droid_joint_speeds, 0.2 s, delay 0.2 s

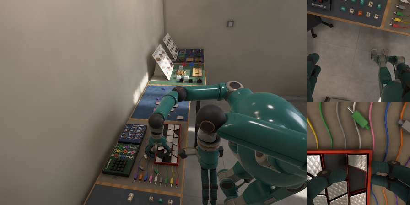R joints 122 26 -74 71 92 -92 75, 540 72 30, 2 0 -100, 100 -6 2, 35, tips 0 -27 129, 12 26 130, -12 25 130. L joints 51 135 0 104 -44 99 -66, 368 378 266, 0 0 -100, 0 -100 0, 126, tips 0 75 145, 12 -74 147, -12 -74 147. Torso joints 351. Base. Camera 468 758 786, 9 -85 -52, -100 -5 -8

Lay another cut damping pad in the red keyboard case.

[-0.19, 0.75, 0.17, 0.57, 0.04, -0.13, -0.98, 0.71, 0.000, 0.000, 0.000, 0.000, 0.000, 0.000, 0.000, 0.000, 0.000, 0.03, -0.01, -0.02, 0.00, -0.01, 0.01, -0.01, 0.00, 0.000, 0.000, 0.000, 0.000, 0.000, 0.000, 0.000, 0.000, 0.000, 0.000, 0.000, 0.000, 0.00]
